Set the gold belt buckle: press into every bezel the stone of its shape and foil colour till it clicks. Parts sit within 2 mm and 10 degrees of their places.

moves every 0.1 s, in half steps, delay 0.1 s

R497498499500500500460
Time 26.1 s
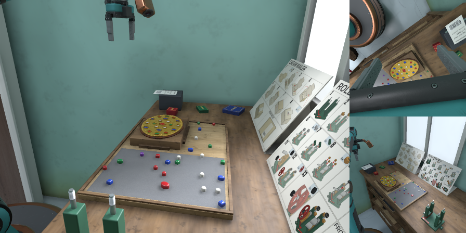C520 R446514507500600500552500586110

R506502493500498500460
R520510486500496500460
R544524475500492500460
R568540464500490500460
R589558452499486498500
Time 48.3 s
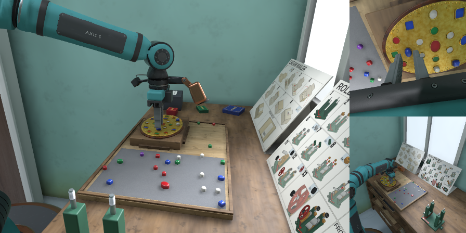C520 R488578440500600500513500599022

R551484402500428500500
R558504388500414500500
R559520384500404500500
R557536389500402500500
R550548400500406500500
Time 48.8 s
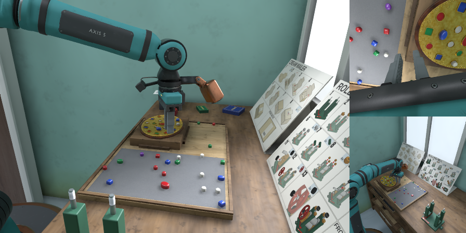C520 R498578421500600500462500592022

R540554423499418498500
R525552448499434498500
R512536470499456498500
R503520486
hold
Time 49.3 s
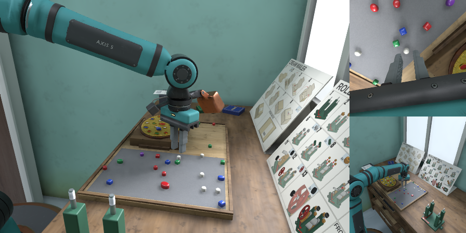C520 R503587411500600500428500569022

hold
hold
hold
R497512499
R497524499
R497528499
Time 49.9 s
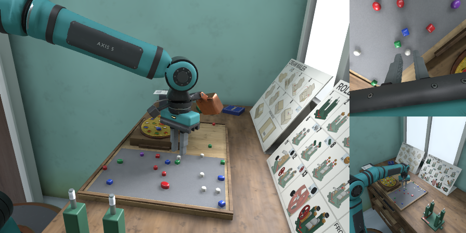C520 R503589410500600500427500568022

R497522499
hold
R498504501
hold
R498498501500500500478
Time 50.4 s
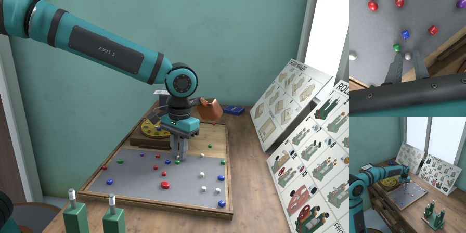C520 R503592411500600500427500568022

R497498499
hold
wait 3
R498482501
R497466503
R491444522500504500500
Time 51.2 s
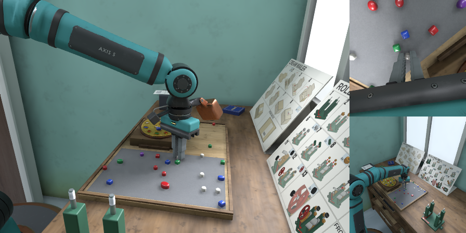C520 R503592410500600500427500568010

R483430545500508500500
R472426579500512500500
R464430603500514500500
R458438621500518500500
R455448630502520499500
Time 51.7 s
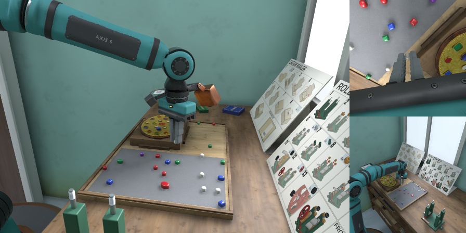C520 R500580422500600499431500572010

R453466631502520499500
R455482626502520499500
R463504601502516499500
R472520574501514502500
R482524543
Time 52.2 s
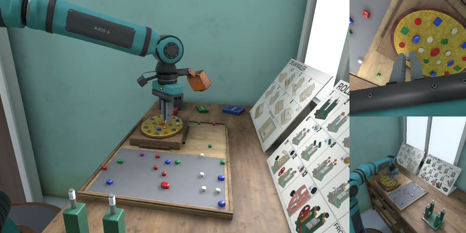C520 R493575444500600500440501580010

hold
hold
R496500501
hold
hold
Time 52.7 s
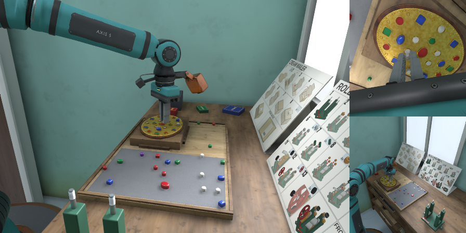C520 R491578448499600500443500582010

R498508501
R498518501501500497500
R498524501
R497522499
R497522499
R497522499500500500500
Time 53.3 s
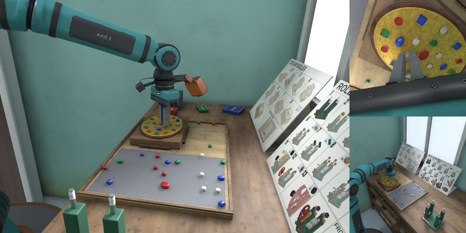C520 R491582448500600500443500582010

R497518499
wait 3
R497504499
R497498499500500500510
R497496499500500500507
hold
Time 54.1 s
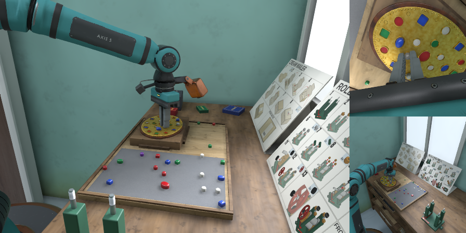C520 R492583448500600500443500582019

hold
R496490500
R497480499
R501468497500500500505
R527456486500504500500
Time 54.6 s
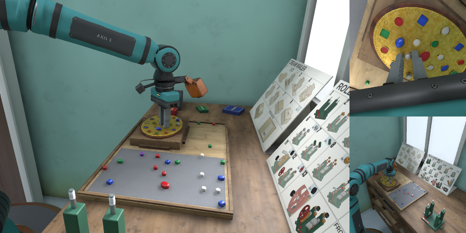C520 R491582448500600500443500582017

R556454473500506500500
R590466455500512500500
R616484444500516500500
R628502437500518500500
R634518435500520500500
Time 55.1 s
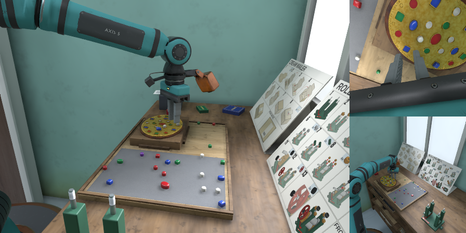C520 R504576442500600500448500585022

R628534437500520500500
R617546441499520498500
R591554453499516498500
R563554468499514498500
R533540481
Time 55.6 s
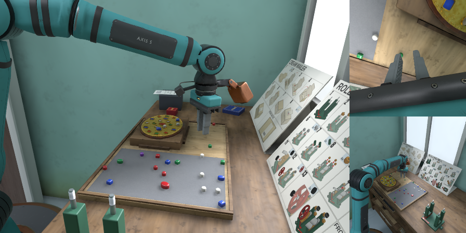C520 R527583431500600501459499591022

hold
hold
hold
hold
hold
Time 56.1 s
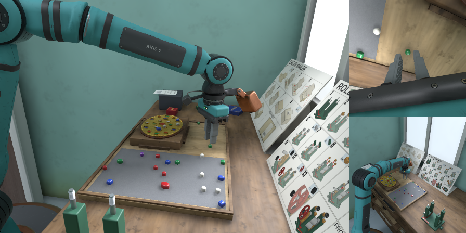C520 R530588430500600500461500592022

R498512501
R498524501
R498528501
R497522499
R497512499
hold
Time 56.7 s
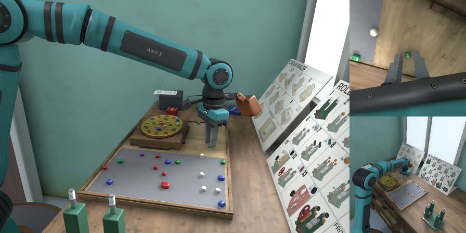C520 R530592430500600500461500592022

hold
R497498499500500500478
hold
hold
hold
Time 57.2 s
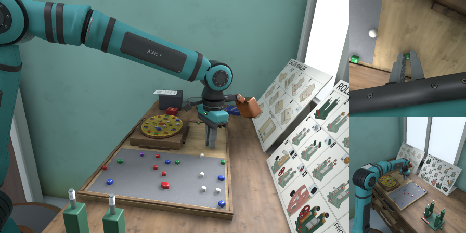C520 R530592430500600500461500592011

R498496501
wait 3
R497482499
R494466502
R478444515500504500500
R454430530500506500500
R427426551500512500500
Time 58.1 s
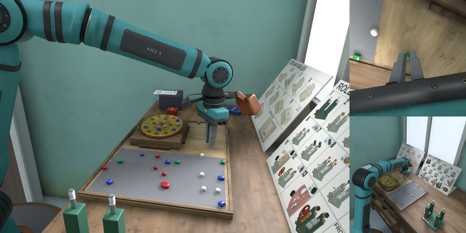C520 R529588431500600500462500592010

R404428568500514500500
R389438580500518500500
R383450587500520500500
R381466587500520500500
R387482581500520500500
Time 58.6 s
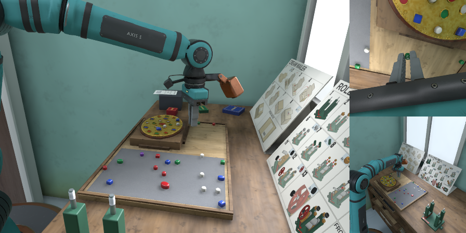C520 R511576444500600500471500596010

R408504567500516500500
R432520547501514502500
R459524528
hold
hold
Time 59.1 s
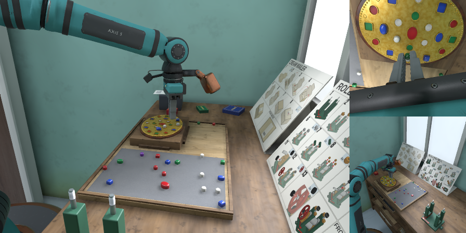C520 R497578454500600500481500598010

hold
hold
hold
R497508499
R497518499
R497522499
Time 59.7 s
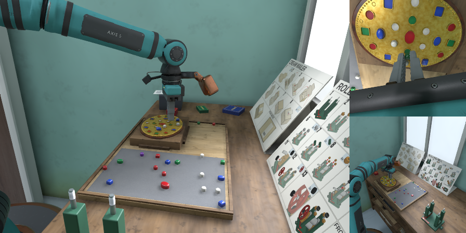C520 R497579455499600500481500598010

R497522499
R497522499
R496524500
hold
hold
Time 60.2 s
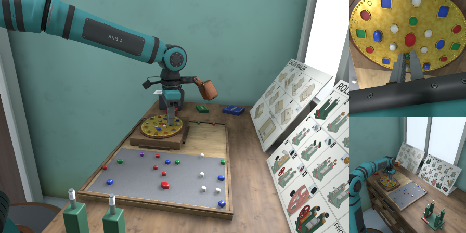C520 R497583455500600500481500598010

R497512499500500500500
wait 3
R497504499
R497498499500500500510
R497496499500500500507
hold
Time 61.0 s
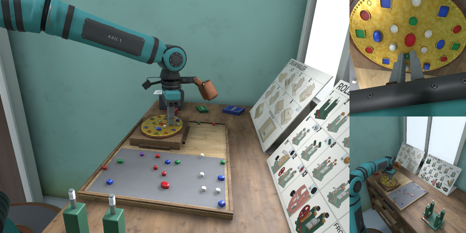C520 R497584455500600500481500598020

hold
R497490499
R498480501
R501468504
R518456519500504500500
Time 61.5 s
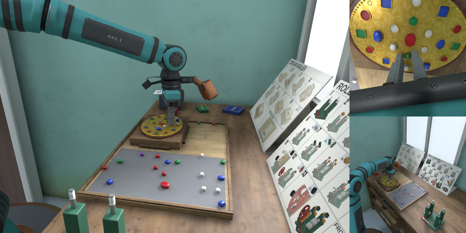C520 R497582455500600500481500598017

R540454538500508500500
R566466561500512500500
R585484579500514500500
R595504588500518500500
R598518591500520500500
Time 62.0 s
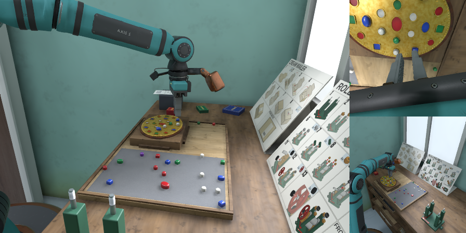C520 R506576463500600500487500599017

R595534588500520500500
R585546579500520500500
R566554561500518500500
R543554541501514497500
R522538524
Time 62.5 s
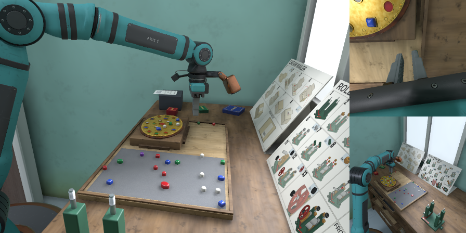C520 R523584478499600500499500600017

R509520512501504497500
hold
hold
hold
hold
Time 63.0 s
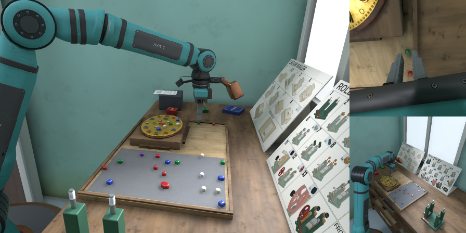C520 R525587480500600500502500600017

R497512499
R498522501
R498528501
R500522500
hold
R497504499
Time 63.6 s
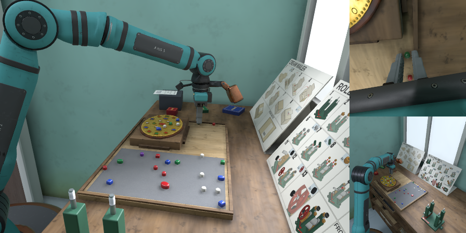C520 R525592481500600500502500600017

hold
R497498499500500500483
hold
hold
hold
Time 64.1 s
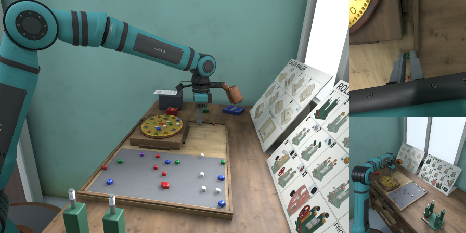C520 R525592480500600500502500600010

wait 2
R497462499
R492430496
R466416483500504500500
R432424466500508500500
R397444447500512500500
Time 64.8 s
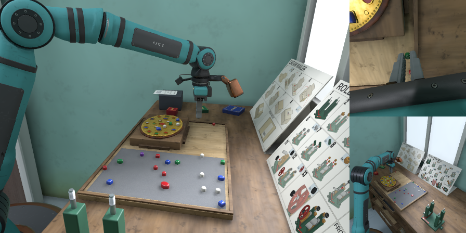C520 R522583479500600500503500600010

R375458434500514500500
R361468426500518500500
R355474422500520500500
R356482424500520500500
R362490428498520501500
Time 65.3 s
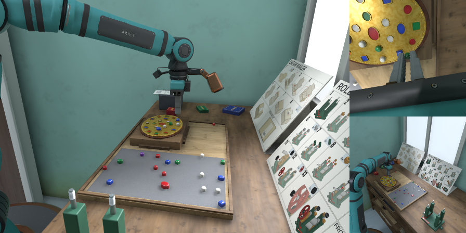C520 R498577466501600500514499599010

R386502440499516503500
R412512454499514503500
R445512472
R468508484
hold
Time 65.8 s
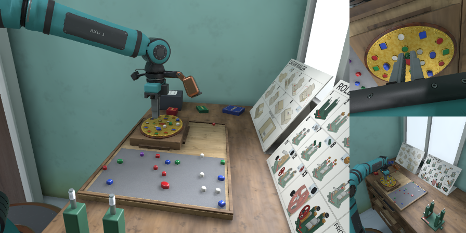C520 R482578458500600500523500597010

hold
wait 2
R497508499
R497518499
R497524499
R497522499
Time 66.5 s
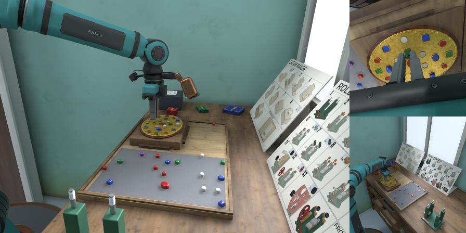C520 R481580458500600500523500597010

R497522499
R497522499
R497518499
R497514499
R497512499500500500500
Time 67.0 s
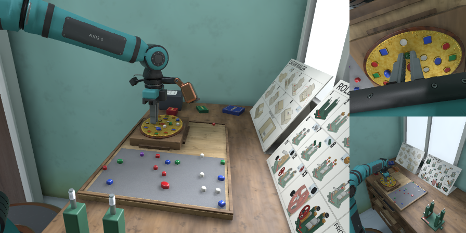C520 R481583457500600500523500597010

hold
hold
R497504499
R497498499500500500510
R497496499500500500507
R497490499
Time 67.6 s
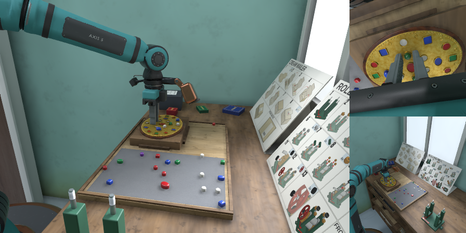C520 R482584457500600500523500597017

R497476499
R498466494500500500505
R506456470500504500500
R515454437500510500500
R524464399500516500500
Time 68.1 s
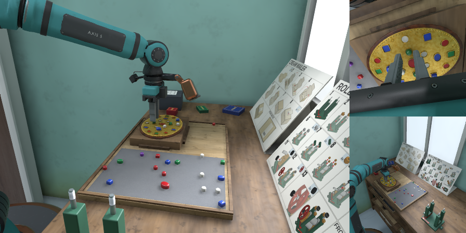C520 R482578454500600500524500597022

R532478370499522498500
R536494356499526498500
R537504349499528498500
R537514347500530500500
R537524349498530501500
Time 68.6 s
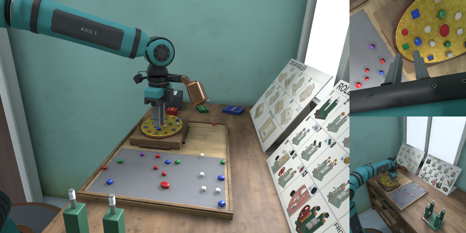C520 R489577430500600501539499592022

R535534354498530501500
R533544366497528499500
R526550392497524499500
R516552423497520499500
R509538456
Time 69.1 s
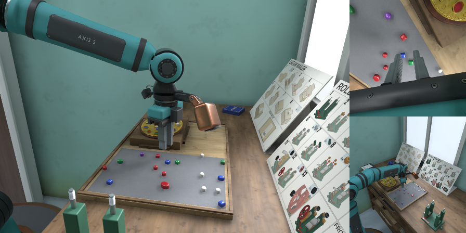C520 R495584406500600500554500584022

hold
R501508491
hold
hold
hold
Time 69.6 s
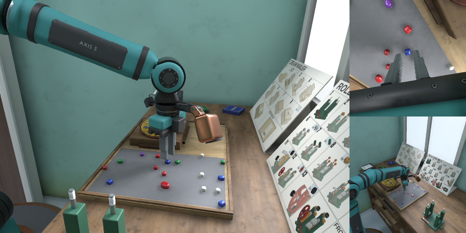C520 R495588404500600500557500582022

R497512499500502500500
R497524499
R497528499
R497522499
R498512501
hold
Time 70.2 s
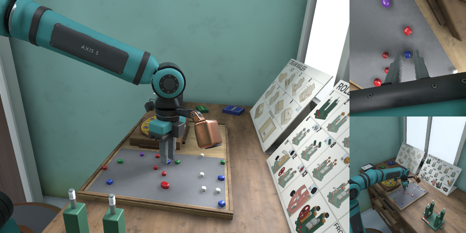C520 R495592404500600500558500582022

hold
R497498499502500499478
hold
hold
hold
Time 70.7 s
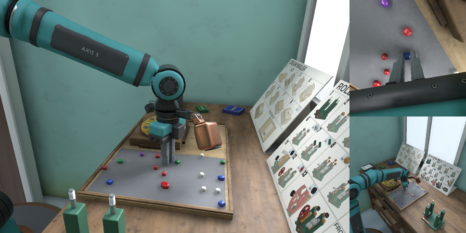C520 R495592404500600500558500582011

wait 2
R498484501
R497466503
R500444523500494500500
R501430549500486500500
R506426583500476500500
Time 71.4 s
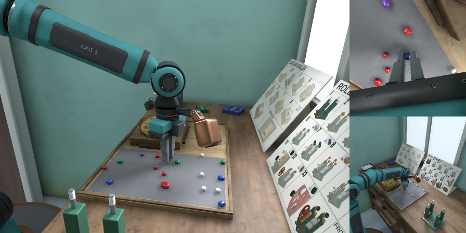C520 R495588405500600500557500582011

R509430608500468500500
R510438629500462500500
R511450637500458500500
R510466640500458500500
R509482633502460499500
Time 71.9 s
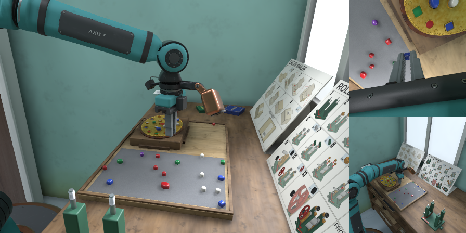C520 R498576426500600499538501593011

R509504608502464499500
R505522577502472499500
R502522544502482499500
R500516522
hold
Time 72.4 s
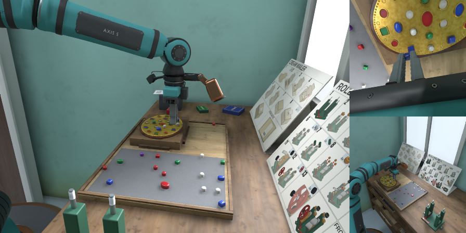C520 R499578443500600500519500598011

hold
hold
hold
R498508501
R498518501
R498524501
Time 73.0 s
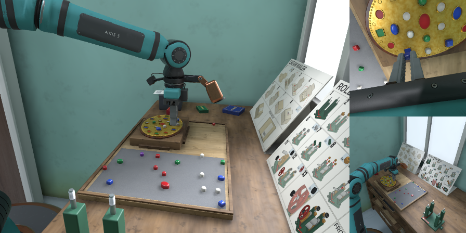C520 R500579443500600500518500598011

R498522501
R496522500
R496522500
R497518499
hold
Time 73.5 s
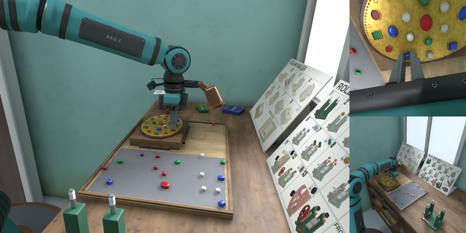C520 R499583444500600500518500598011

hold
hold
R497504499
R497498499500498500510
R497496499500498500506
hold
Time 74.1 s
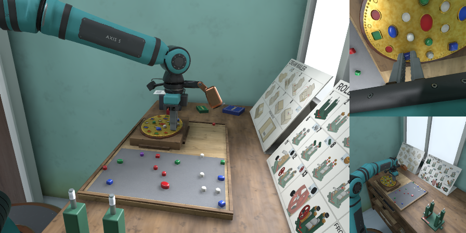C520 R500583444500600500518500598021

R496490500500500500500
R496490500
R497480499
R502472495500502500505
R520476469500506500500
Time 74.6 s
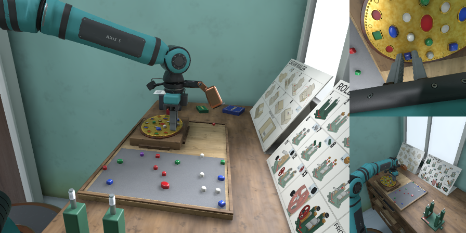C520 R499582443500600500517500598019

R543492439500512500500
R567510406500520500500
R582520388500526500500
R587524380500530500500
R584528383500530500500
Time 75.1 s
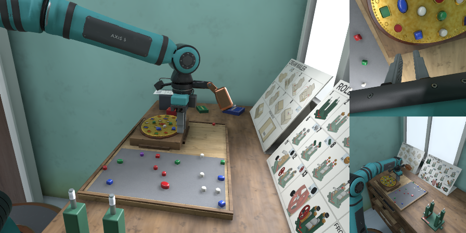C520 R509582431500600500527500596022

R571528399499528498500
R556528421499522498500
R534520449
R517512472497508499500
hold
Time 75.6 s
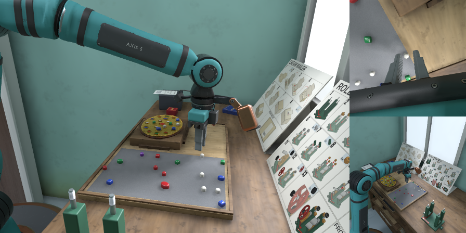C520 R521587414500600501541499591022

hold
hold
hold
R498510501
R498522501
R498526501
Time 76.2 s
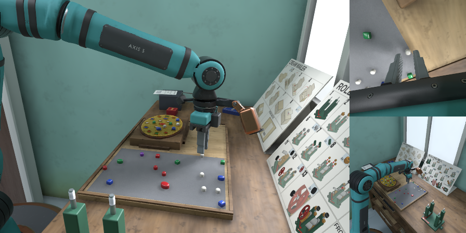C520 R521588414500600500542500591022

R497522499
R497512499
R497506499
hold
R498498501502500499478
